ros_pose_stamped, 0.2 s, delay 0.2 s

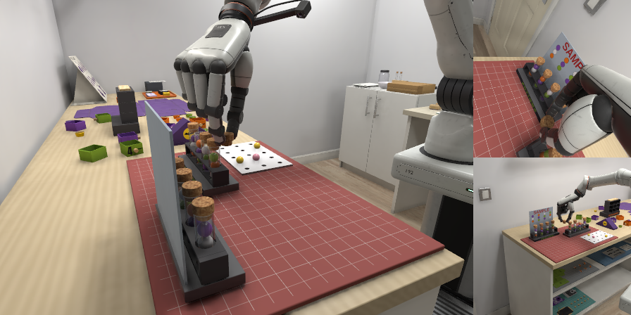R 747 -122 143, 3 1 -100, 89 45 3, 9, tips 22 44 176, 22 85 178, 9 64 89, -14 60 80, -31 59 73. Camera 1007 302 277, -52 -78 -35, -83 56 -2
pose: {position: {x: 0.7473, y: -0.1224, z: 0.1427}, orientation: {x: 0.525, y: 0.851, z: 0.012, w: 0.008}}
gripper: {position: 0.0092}
thumb: {thumb_x: 0.0215, thumb_y: 0.0439, thumb_z: 0.1761}
index: {index_x: 0.0224, index_y: 0.0852, index_z: 0.1779}
middle: {middle_x: 0.0094, middle_y: 0.0637, middle_z: 0.0891}
ring: {ring_x: -0.0142, ring_y: 0.0602, ring_z: 0.0801}
little: {little_x: -0.0310, little_y: 0.0592, little_z: 0.0726}

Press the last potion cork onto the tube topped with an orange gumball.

pose: {position: {x: 0.7327, y: -0.2201, z: 0.1610}, orientation: {x: 0.526, y: 0.851, z: 0.009, w: 0.007}}
gripper: {position: 0.0000}
thumb: {thumb_x: 0.0224, thumb_y: 0.0574, thumb_z: 0.1729}
index: {index_x: 0.0244, index_y: 0.0716, index_z: 0.1737}
middle: {middle_x: 0.0093, middle_y: 0.0633, middle_z: 0.0893}
ring: {ring_x: -0.0148, ring_y: 0.0599, ring_z: 0.0805}
little: {little_x: -0.0303, little_y: 0.0588, little_z: 0.0730}
